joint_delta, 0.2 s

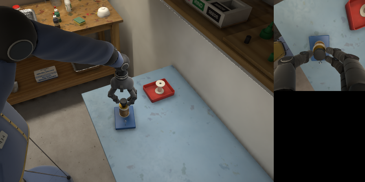R joints 147 -8 -143 105 -19 41 -146, 691 131 136, 0 1 -100, 98 -20 0, 37, tips 0 -31 176, 15 29 178, -15 29 178. Torso joints 556. Base. Camera 612 -594 1017, 14 66 -74, 98 -20 1

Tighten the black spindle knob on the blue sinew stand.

R500500500500500500500493t500504500i500496500m500496500 B500500500
